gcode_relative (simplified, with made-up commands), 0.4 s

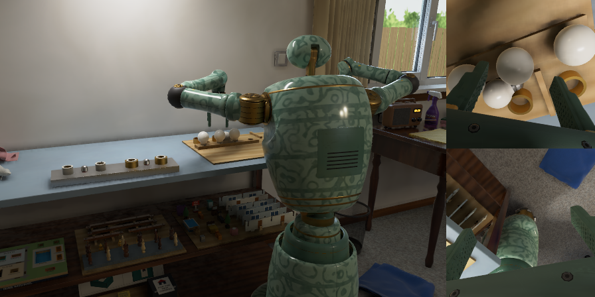R 460 -370 170, 0 1 -100, -33 -94 -1, 110. L 520 255 116, -1 -1 -100, 42 91 -1, 72. Base. Camera -1203 734 522, 92 -27 -28, -28 -96 1

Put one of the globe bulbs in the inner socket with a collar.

T1 G91 G1 X0.0 Y0.0 Z0.0 A0.0 B0.0 C0.0 S110.0
T2 G91 G1 X3.9 Y-5.6 Z-5.1
